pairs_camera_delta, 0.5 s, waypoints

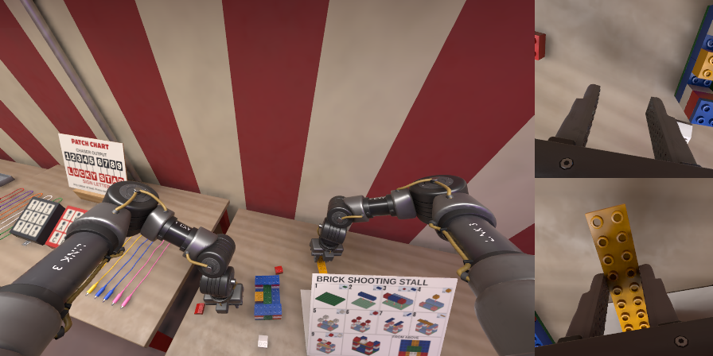R 220 333 733, 0 76 65, 100 1 0, 31. L -131 430 608, 0 76 64, 100 0 0, 46. Base. Head -6 40. Camera 825, 0 -76 -65

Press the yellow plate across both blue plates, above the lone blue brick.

R: position x=-116 y=+18 z=-42 rotation rx=-0.2 ry=-1.5 rz=-1.3 grip=-30 | L: position x=-61 y=+5 z=+8 rotation rx=-0.1 ry=+31.1 rz=+26.3 | base forward=+0 left=+0 turn_left=+0.0
